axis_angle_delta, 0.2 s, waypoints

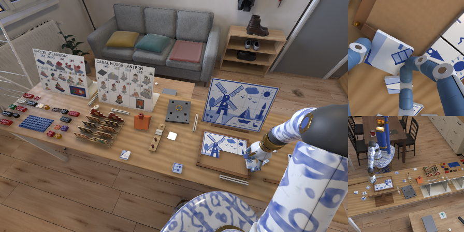R 464 98 60, 1 -1 -100, 81 59 0, 33, tips 0 -59 149, 6 4 146, -6 4 146. Base. Head 45 54. Camera -8 203 789, 42 42 -81, 71 -71 0

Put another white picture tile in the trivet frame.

position: -3.7 5.1 -0.2; rotation: 0.09 0.11 -0.99 3.6; gripper: 1.8; thumb: 0.0 0.5 0.1; index: -0.5 -0.3 -0.3; middle: 0.5 -0.3 -0.2
base: 0.0 0.0 0.0
